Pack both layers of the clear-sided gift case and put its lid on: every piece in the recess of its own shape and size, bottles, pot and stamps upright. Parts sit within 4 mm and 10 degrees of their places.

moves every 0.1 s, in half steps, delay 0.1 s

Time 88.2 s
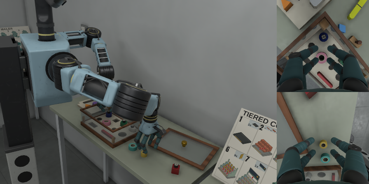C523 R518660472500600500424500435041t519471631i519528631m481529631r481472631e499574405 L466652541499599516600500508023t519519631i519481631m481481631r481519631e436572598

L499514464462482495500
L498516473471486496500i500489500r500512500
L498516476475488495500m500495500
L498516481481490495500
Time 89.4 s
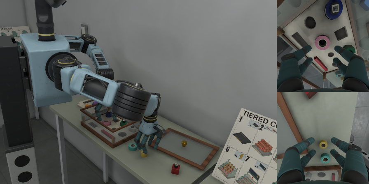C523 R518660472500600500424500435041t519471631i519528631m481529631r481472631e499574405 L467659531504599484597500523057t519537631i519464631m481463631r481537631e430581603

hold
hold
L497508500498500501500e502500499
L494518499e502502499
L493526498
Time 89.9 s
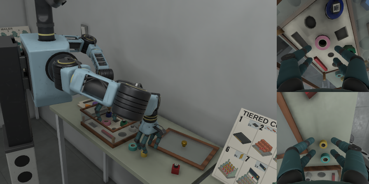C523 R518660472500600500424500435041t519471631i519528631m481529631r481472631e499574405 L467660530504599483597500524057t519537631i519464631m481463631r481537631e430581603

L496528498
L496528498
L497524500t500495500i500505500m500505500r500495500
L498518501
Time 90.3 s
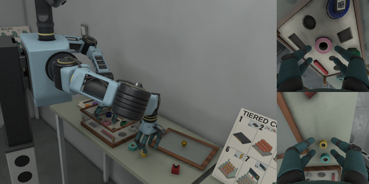C523 R518660472500600500424500435041t519471631i519528631m481529631r481472631e499574405 L466665530503599483597501524055t519536631i519464631m481464631r481536631e430583602

L498512501t500495500i500505500m500505500r500495500
Lt500495500i500505500m500505500r500495500
Lt500500501i500501500m500501500r500499500
Lt500496500i500507499m500506499r500494499
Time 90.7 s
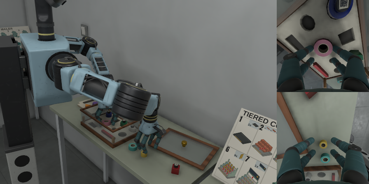C523 R518660472500600500424500435041t519471631i519528631m481529631r481472631e499574405 L466666530503599483597501524045t519530631i519470631m481469631r481531631e430584602

L497500500t500494499i500510498m500510498r500490498
Lt500493498i500510498m500510498r500490498
Lt500492499i500510498m500509499r500491499
L497500503t500494499i500509498m500504500r500496500
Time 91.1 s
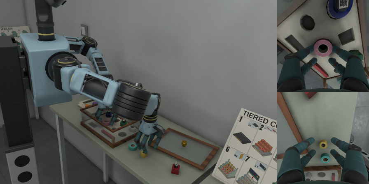C523 R518660472500600500424500435041t519471631i519528631m481529631r481472631e499574405 L466666530503599483597501524040t519528631i519472631m481479629r481521629e430584602

L497500505t500495500i500507499m500499501r500501501
Lt500497500i500505499m500496501r500504501
L497500505i500504500m500495501r500505501
Lt500498500i500503500m500496501r500504501
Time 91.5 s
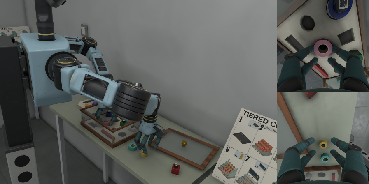C523 R518660472500600500424500435041t519471631i519528631m481529631r481472631e499574405 L466666530504599483597500524041t518529631i519472631m481478630r481523630e430584602

L497500503m500496501r500504501
Li500503499
L497500500t500499500i500501500
Lt500499500m500501500r500499500
Lt500501500i500499500m500501500r500499500
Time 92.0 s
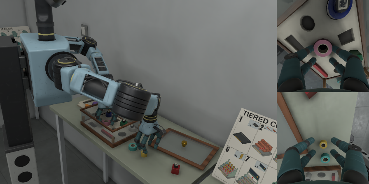C523 R518660472500600500424500435041t519471631i519528631m481529631r481472631e499574405 L466666531504599483597500524042t518529631i519471631m481474631r481526631e430584602

Lt500503500i500497500m500498500r500502500
Lt500505500i500495500m500495500r500505500
Li500496500
Lt500504500i500498500
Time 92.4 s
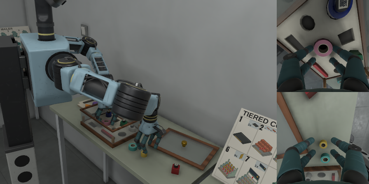C523 R518660472500600500424500435041t519471631i519528631m481529631r481472631e499574405 L466666531504599483597501524049t518532631i519467631m481471631r481529631e430584602

hold
Lt500505500i500497500m500494500r500505500
Lt500505500r500505500
L497498500i500498500r500505500
L497494500
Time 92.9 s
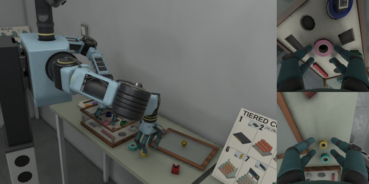C523 R518660472500600500424500435041t519471631i519528631m481529631r481472631e499574405 L466666531504599483597501524057t518538631i519465631m481466631r481534631e430584602

L497488500t500499500
L498472501t500497500m500499500
L498454501
L497434500
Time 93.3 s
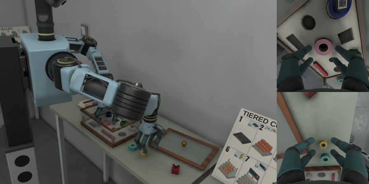C523 R518660472500600500424500435041t519471631i519528631m481529631r481472631e499574405 L466664531504599483597500524056t518537631i519464631m481465631r481535631e430582603

L497422500
L497426500
L497440500
L497460500
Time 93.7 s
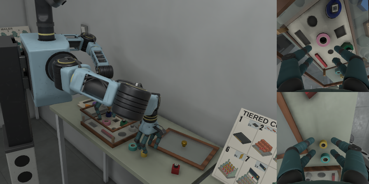C523 R518660472500600500424500435041t519471631i519528631m481529631r481472631e499574405 L466652531504599483597500524056t518536631i519464631m481465631r481535631e429577605

L498476501
hold
hold
hold
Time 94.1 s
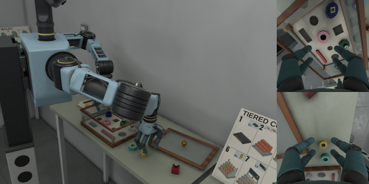C523 R518660472500600500424500435041t519471631i519528631m481529631r481472631e499574405 L466648531504599483597501524056t518536631i519464631m481465631r481535631e428576605

hold
L497508500t500488500i500512500m500512500r500488500
L497518497
L499528493t500488500i500512500m500512500r500488500
L500534490t500488500i500513500m500512500r500488500e512512490
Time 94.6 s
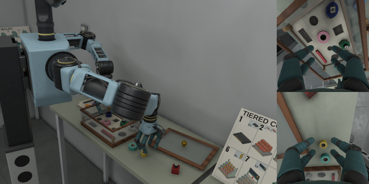C523 R518660472500600500424500435041t519471631i519528631m481529631r481472631e499574405 L466649530503599483597501524036t518526631i519474631m481474631r481526631e429577604

L500536490t500498499i500504499m500503499r500497499
L500536490t500495499i500509498m500509498r500492498
L500534490t500495500i500505500m500505500r500495500
L498532491t500496501r500497501
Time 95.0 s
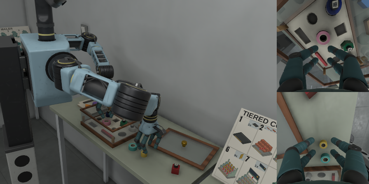C523 R518660472500600500424500435041t519471631i519528631m481529631r481472631e499574405 L467655529503599483597501524019t518518631i519483630m481483630r481518630e431579602

L498526494t500499501i500499501m500500501r500500501
L499522496t500497499i500506499m500505499r500495499
L499518498t500499500i500501500m500501500r500498500
L497516500
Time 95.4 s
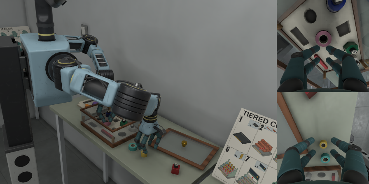C523 R518660472500600500424500435041t519471631i519528631m481529631r481472631e499574405 L467660527503599483597501524011t518514631i519487631m481486631r481514631e432582601

L497512500
L497510500
L498510501i500499500
L498508501
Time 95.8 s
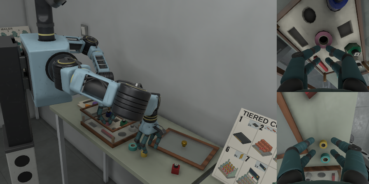C523 R518660472500600500424500435041t519471631i519528631m481529631r481472631e499574405 L467662527503599483597501524012t518515631i519486631m481486631r481514631e432583601

L498508501
L497508500
hold
L496504501
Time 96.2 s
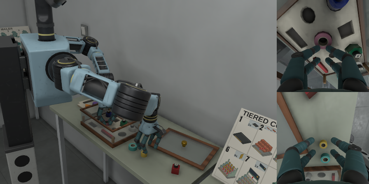C523 R518660472500600500424500435041t519471631i519528631m481529631r481472631e499574405 L467664527504599483597500524013t518514631i519486631m481486631r481514631e432584600

L496504501
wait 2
L496496501
L496486501t500506500i500494500m500494500r500506500
L496470501t500510499i500491500m500492500r500508500
L498454501t500507500i500493500m500493500
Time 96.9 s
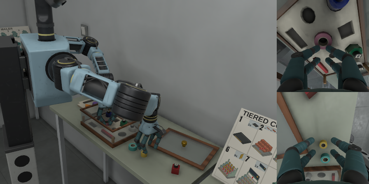C523 R518660472500600500424500435041t519471631i519528631m481529631r481472631e499574405 L467663527504599483597500524018t518518631i519483631m481483631r481517631e432583601

L498440501
L503430503500506500500
L517426514503520500500
L536428528506538501500
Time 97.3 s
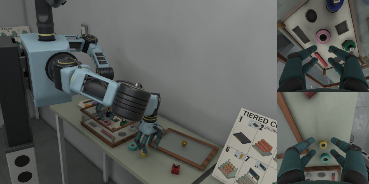C523 R518660472500600500424500435041t519471631i519528631m481529631r481472631e499574405 L467653528504599483598500522029t518523631i519478631m481478631r481522631e431578602

L554440541507554499500
L566452549507566499500
L573468554510572500500e520476486
L574478556510576497500e522482482
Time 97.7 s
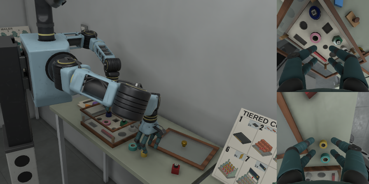C523 R518660472500600500424500435041t519471631i519528631m481529631r481472631e499574405 L476643534499599487600500492029t518523631i519478631m481478631r481522631e433572601

L574486556510576497500e522488479
L574494558511576494500e520496481
L574502558509576492500e523502478
L574510558509576492500e522504477
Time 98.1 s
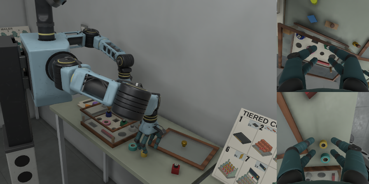C523 R518660472500600500424500435041t519471631i519528631m481529631r481472631e499574405 L489641544496600493587500451029t518523631i519478631m481478631r481522631e437571598

L573524557508576491500
L567536554508570491500
L550558539505554491500
L529572526503534495500
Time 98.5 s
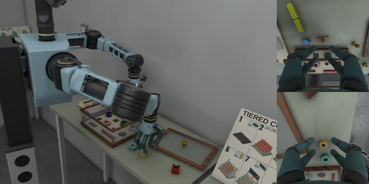C523 R518660472500600500424500435041t519471631i519528631m481529631r481472631e498574405 L501645553498600499560500420029t518523631i519478631m481478631r481522631e440574594

L513572513502516496500
L502560506
L498540501
L497522500
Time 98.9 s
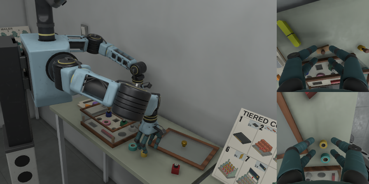C523 R518660472500600500424500435041t519471631i519528631m481529631r481472631e498574405 L504656555499600500551500414029t518523631i519478631m481478631r481522631e441579592

L497510500
hold
hold
hold
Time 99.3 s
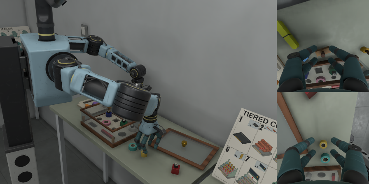C523 R518660472500600500424500435041t519471631i519528631m481529631r481472631e498574405 L504658555500600500551500414029t518523631i519478631m481478631r481522631e441580592

R497510500 L497508500
R497522500 L496518498
R497534500 L496526498
R499538498 L497528500
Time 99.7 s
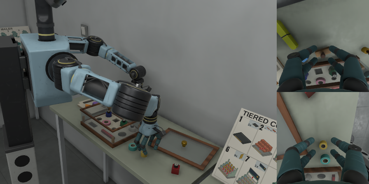C523 R518663472500600500424500435041t519471631i519528631m481529631r481472631e499575406 L504661555500600500551500414029t518523631i519478631m481478631r481522631e441581591

R497538500 L498528501
R497532500t500505500i500496501m500495500r500504501 L498526501t500494500i500505500m500505500r500495500
R497526500 L497520500
R497516500t500505500i500495500m500495500r500505500 L497512500t500494500i500505500m500505500r500495500
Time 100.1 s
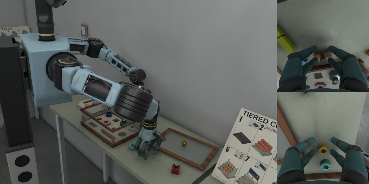C523 R518669472500600500424500435035t519475631i519526631m481525631r481474631e500577407 L504665555500600500551500414022t518518631i519481631m481481631r481519631e442583590

R497510500t500505500i500494500m500495500r500506500 Lt500494500i500505500m500505500r500495500
Rt500501499i500497499m500498499r500502499 Li500505500m500505500r500495500
Rt500505499i500492498m500493498r500507498 Lt500497499i500505499m500505499r500495499
Rt500502500i500498500m500497500r500503500 Lt500494498i500509497m500509497r500491497
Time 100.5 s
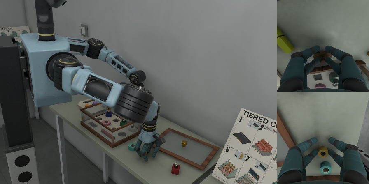C523 R518670472500600500424500435025t519479631i519520631m481521631r481479631e500577408 L504666555500600500551500414011t518513631i519486631m481485631r481515631e442584590

Rt500503499i500496499m500496499r500504499 Lt501500500i500501500m500502500r500498500
R498496501t500504499i500493498m500491498r500509498 Lt500501501m500502500r500498500
R498492501m500491497r500509497 L496494501t500503501
R498486501t500504499i500493498m500490497r500510497 L496488501m500503500r500497500
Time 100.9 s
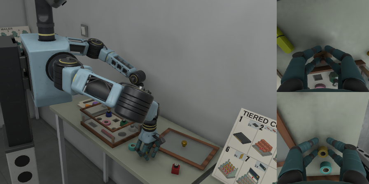C523 R518670472500600500424500435014t519484630i519514629m481520631r481480631e500577408 L504666555500600500551500414008t519512631i519488631m481485632r481515632e442584590

R497472500t500497501i500505502m500499500r500501500 L497476503m500504499r500496499
R497456500m500499501 L494462505500502500500
R496438501i500507502 L489448512500504500500r500496499
R494424505r500502500 L482440522500508500500m500504499r500495499
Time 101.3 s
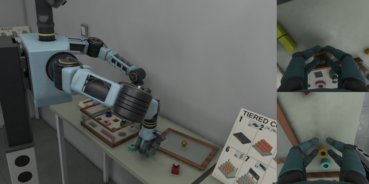C523 R518664472500600500424500435020t519481631i519517631m481521632r481480631e499576406 L504661555500600500550500413009t519513631i519488631m481486632r481515632e441581592

R481412521500498500500 L472442536500512500500m500505498r500495498
R465404539m500497499e508474506 L464450548500514500500
R441412567e524472535 L464468548500514500500r500495498
R420426589500498500500r500503500e541472559 L468486539500512500500m500506498
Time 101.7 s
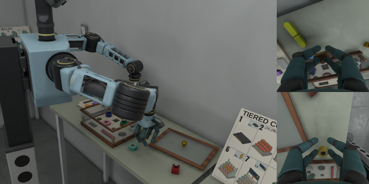C523 R514649477500600501424501435022t519481631i519519631m481520632r481479631e499572405 L499652562501600500544500410009t519513631i519488631m481486632r481514632e435576599

R406444606m500497499e554476591 L479496528r500494498
R399456614500496500500 L486500517
R396470616m500497499r500504499 L492500509500502500500
R393478619
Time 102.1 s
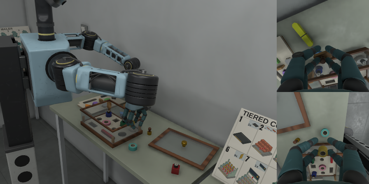C523 R499641495501600500425501433022t519481631i519519631m481520631r481480632e508568422 L497652565501600500541500409009t519513631i519488631m481486632r481514632e432575602

R392488617501498502500m500496498 L497498503500502500500m500507498r500493497
R392494620501496502500e521500664
R392502620r500505498e506502665 L497498500
R392508620m500496499 Lm500508497
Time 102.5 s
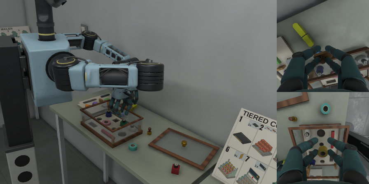C523 R482639515501600499427500432022t519481631i519519631m481520631r481480632e513567448 L497652566500600500540500408009t519513631i519488631m481486632r481514631e432575602

R392518620501498502500
R393530616 Lr500493497
R401548610 Lm500508497r500492497
R412566595504498502500m500495499
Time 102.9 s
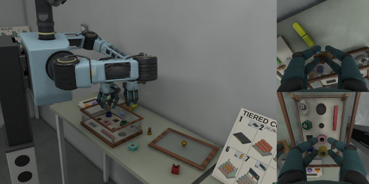C523 R465644534501600498427499431022t519481631i519519631m481520631r481480631e507571474 L496652566500600500540500408009t519513631i519488631m481486631r481514631e432575602

R440584565
R467592535 Lm500509497
R489584512m500494499r500505498
R496566501 Lr500491497
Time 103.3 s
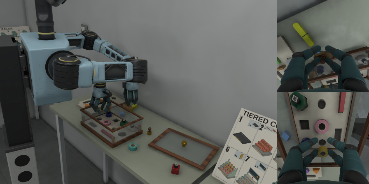C523 R457658543500600499428500431022t519481631i519519631m481520631r481480631e501580484 L496652566501600500540500408009t519513631i519488631m481486631r481514631e432575602

R499542498 Lm500509496
R499524498 L499500498
R499512498m500494499r500506499
Lm500509496r500490497
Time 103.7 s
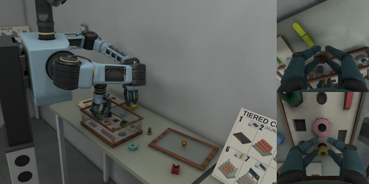C523 R457663543500600500428500431022t519481631i519519631m481520631r481480631e500583485 L496652566500600500540500408009t519513631i519488631m481486631r481514631e432575602

hold
hold
Rm500493498 Lm500510497
hold
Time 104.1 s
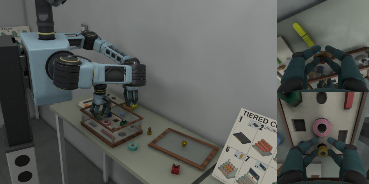C523 R457664543500600500428500431022t519481631i519519631m481520632r481480631e500583485 L496652566500600500540500408009t519513631i519488631m481486631r481514632e432575602

R500500497 L499498496r500489496
Rr500507498
hold
Rm500493497 Lm500511496
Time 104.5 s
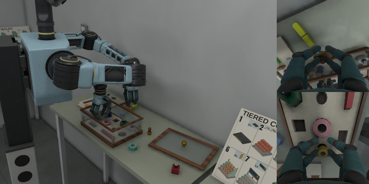C523 R457664542500600500428500431022t519481631i519519631m481520632r481480631e500583485 L496652566500600500540500408009t519513631i519488631m481486631r481514632e432575602

hold
hold
hold
Rr500508498
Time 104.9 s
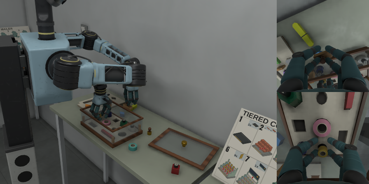C523 R457664542500600500428500431022t519481631i519519631m481519631r481480631e500583485 L496652566501600500540500408009t519513631i519488631m481486631r481514632e432575602

R500502497 Lm500512495r500488495
R502504499500502500500m500493498
R502508499
R500510500
R499512498
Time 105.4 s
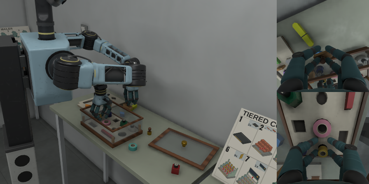C523 R458665542500600500427500431022t519481631i519519631m481519631r481480631e500584485 L496652566500600500540500408009t519513631i519488631m481486631r481514631e432575602

R499512498
R500510497
R502508496m500492498r500508497
R499504498 Lm500513495
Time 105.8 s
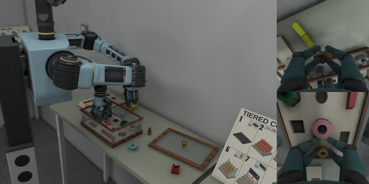C523 R458667543500600500427500432022t519481631i519519631m481519631r481480631e500585485 L496652566501600500540500408009t519513631i519488631m481486631r481514631e432575602

R496502501 Lr500487495
R496502501r500509497
R499500498t500494500i500506500m500498498r500503498 Lr500487494
Rm500499498r500501498
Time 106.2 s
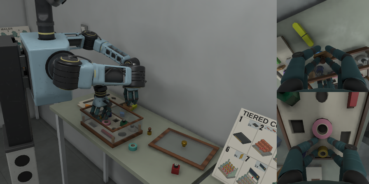C523 R458667543500600500427500432022t519481631i519519631m481520631r481481631e499585485 L496652566500600500540500408009t519513631i519488631m481486631r481513631e432575602

Rm500500499
Ri500504500m500500499r500500499
Rt500497500i500505500m500503500r500497500
R500498497i500505500m500504500r500495500 Lm500514494
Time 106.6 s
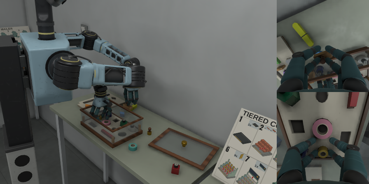C523 R458667543500600500427500432034t519475631i519525631m481521630r481479630e499585485 L496652566501600500540500408009t519513631i519488631m481486631r481513631e432575602

R500496497i500503501m500505501r500495501
R499494498i500500501m500504501r500495501
R499488498i500499500m500503501 Lr500486494
R499476496r500498501
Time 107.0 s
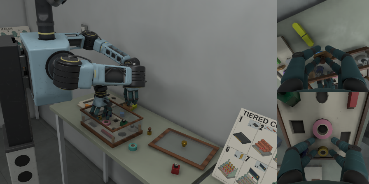C523 R458667543500600500427500432039t519473631i519528631m481526631r481474630e500584485 L496652566500600500540500408009t519513631i519488631m481487631r481514631e432575602

R504460492t500494500i500506499m500507500r500493500
R510446484t500493500i500507500m500508500r500492500
R520436474e526458471 Lm500514494
R534430456
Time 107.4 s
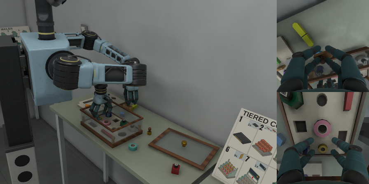C523 R459660541500600500427500432049t519467631i519532631m481532631r481468631e502580482 L496652566501600500540500408009t519513631i519488631m481487631r481513631e432575602

R549426439499502498500 L500494497
R563428420 L500478497
R575432402497504500500 L497456497r500485494
R585440392 L491432492m500515494
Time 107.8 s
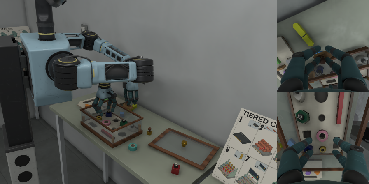C523 R467648532501600501426501432052t519466631i519534631m481534631r481465631e509572468 L497651566501600500540499408009t519513631i519488631m481487631r481513631e432574602

R589450385 L479416484
R591460381498502501500 L450424461501502502500
R593470380 L417444436
R594480379499504498500e479486339 L389472418501504502500e477476516
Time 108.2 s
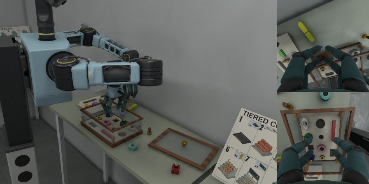C523 R482640513500600501426500433052t519466631i519534631m481534631r481465631e513567442 L492638562501600500540500408009t519513631i519488631m481487631r481513631e429568605

R591496381 L375492408498506501500e480486514
R577528401 L370508405498506501500e493492504
R556564426497502500500 L371522406
R533590458 L379536413500504503500r500484494
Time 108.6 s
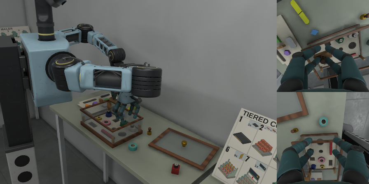C523 R496641495500600501424501434052t519466631i519534631m481534631r481465631e507568420 L473637547501600500537500407009t519513631i519488631m481487631r481513631e426566606

R515596480 L393550423500504503500
R503580495 L414562439
R499562498 L436570454
R499538498 L462572472498502501500m500516493
